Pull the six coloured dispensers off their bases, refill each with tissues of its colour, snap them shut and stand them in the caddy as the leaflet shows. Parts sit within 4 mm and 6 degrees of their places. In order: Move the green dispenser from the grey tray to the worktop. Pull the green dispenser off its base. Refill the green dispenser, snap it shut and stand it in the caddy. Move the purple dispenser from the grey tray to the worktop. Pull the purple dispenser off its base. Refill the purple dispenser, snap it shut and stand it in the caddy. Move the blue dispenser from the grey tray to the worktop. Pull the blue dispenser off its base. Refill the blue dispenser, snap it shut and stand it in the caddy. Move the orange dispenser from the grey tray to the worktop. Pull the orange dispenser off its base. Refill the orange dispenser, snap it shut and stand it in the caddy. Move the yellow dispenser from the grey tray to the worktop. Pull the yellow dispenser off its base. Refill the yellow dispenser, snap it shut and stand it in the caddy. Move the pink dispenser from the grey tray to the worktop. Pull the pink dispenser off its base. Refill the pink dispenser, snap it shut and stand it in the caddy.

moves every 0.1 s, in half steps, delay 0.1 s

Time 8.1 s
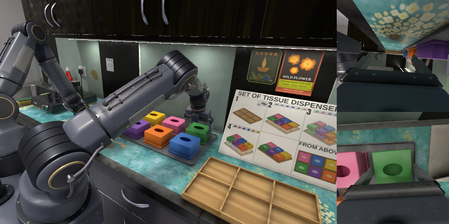C521 R542605456516595525585500448110e504521374 L427601439574547451555500583110e361501449

hold
hold
hold
hold
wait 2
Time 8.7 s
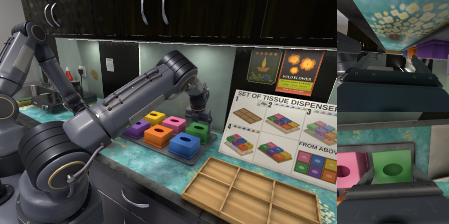C521 R542605456516595525585500448100e504521374 L427601439574547451555500583110e361501449

hold
R499474497
R497444496
R496412495
R488402489
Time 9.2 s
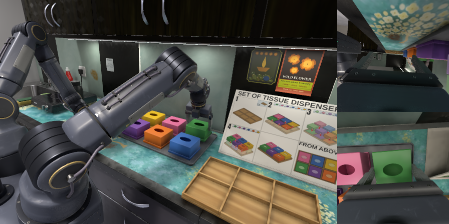C521 R542599456516595525585500448100e504519373 L427601439574547451555500583110e361501449

R463418467500502500500e484444457
R438446442
R424476425
R420488421
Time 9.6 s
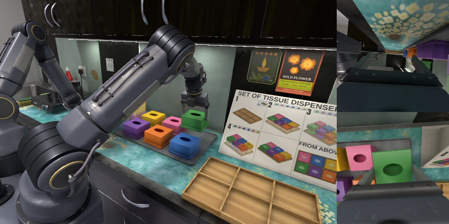C521 R533584448516595525585500447100e500507364 L427601439574547451555500583110e361501449

R416498420
R412502423499502502500
R408504430
R403506439
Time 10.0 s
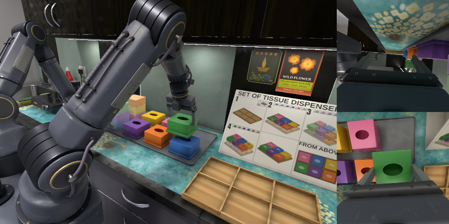C521 R516584433516595525584500446100e493494351 L427601439574547451555500583110e361501449

R398508445
R396512448
R396512453500502500500
R394514456 L502500496
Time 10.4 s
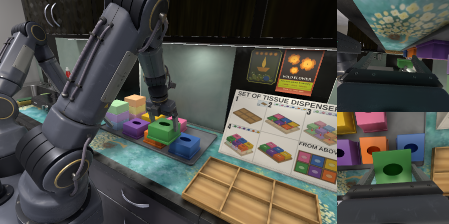C521 R496586422516595525584500446100e484486343 L427601439574547451555500583110e361501449

R394514456 L522504485
R400520458 L545510467
R416540466e489498524 L570518449
R441560475499502502500 L586522442
